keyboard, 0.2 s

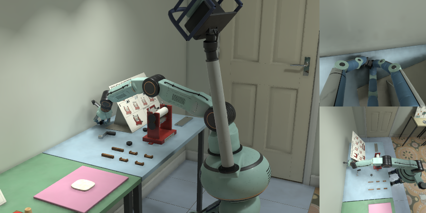R -357 808 2283, -24 75 62, 90 -7 43, 12, tips 0 -25 148, 6 4 146, -8 5 147. Base. Camera 835, 0 30 95, 100 1 0

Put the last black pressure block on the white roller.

> a2 r10 s13 x12
